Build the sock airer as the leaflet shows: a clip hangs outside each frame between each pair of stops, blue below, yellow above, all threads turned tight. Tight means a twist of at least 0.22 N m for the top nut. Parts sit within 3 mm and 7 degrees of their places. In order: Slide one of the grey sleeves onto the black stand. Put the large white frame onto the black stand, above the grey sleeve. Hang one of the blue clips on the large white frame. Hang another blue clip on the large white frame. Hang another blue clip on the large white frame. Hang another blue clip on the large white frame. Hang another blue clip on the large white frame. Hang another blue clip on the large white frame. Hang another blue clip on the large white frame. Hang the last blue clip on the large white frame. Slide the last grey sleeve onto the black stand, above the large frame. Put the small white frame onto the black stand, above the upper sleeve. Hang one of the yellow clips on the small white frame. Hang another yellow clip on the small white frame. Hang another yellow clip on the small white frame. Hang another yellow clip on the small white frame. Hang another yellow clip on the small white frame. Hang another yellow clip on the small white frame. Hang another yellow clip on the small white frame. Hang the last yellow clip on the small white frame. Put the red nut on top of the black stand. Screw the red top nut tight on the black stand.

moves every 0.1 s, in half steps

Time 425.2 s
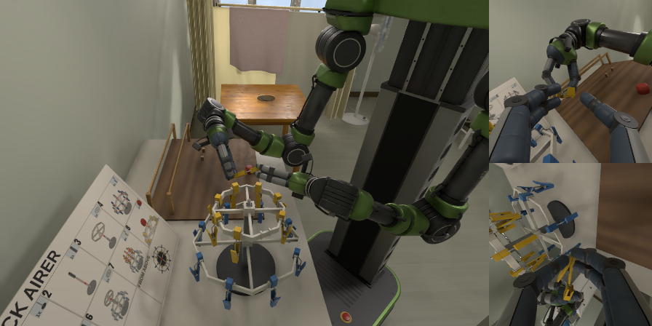C535 R494623409535568436502568573003t500490645i512509646m488510647e551637466 L517618407412503548541557571028t500523646i512478647m488478647e637639383

L485500511
L490498507
L495498504
hold
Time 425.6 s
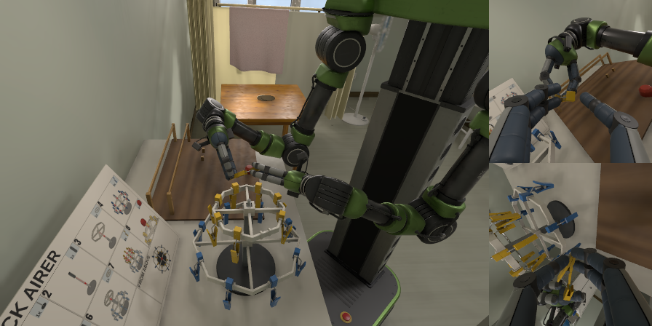C535 R494623409535568436502568573003t500490645i512509646m488510647e551637466 L515618408412503548541557571028t500523646i512478647m488478647e635639383

hold
hold
Lt500495500i500506500m500505500
hold
Lt500495500i500506500m500505500
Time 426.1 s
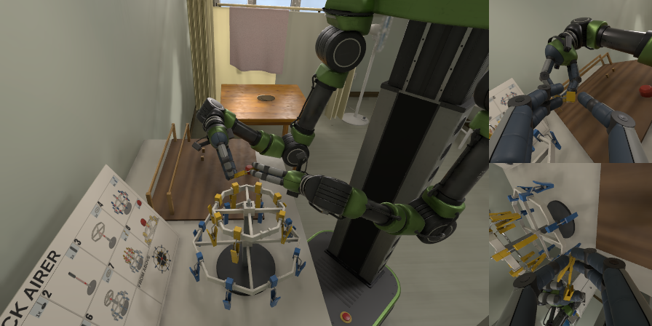C535 R494623409535568436502568573003t500490645i512509646m488510647e551637466 L514618408412504548541557571019t500519646i512482647m488482647e635639383

Lt500495500i500506500m500505500
Lt500495500i500506500m500505500
Lt500495500i500506500m500505500
Lt500495500i500506500m500505500
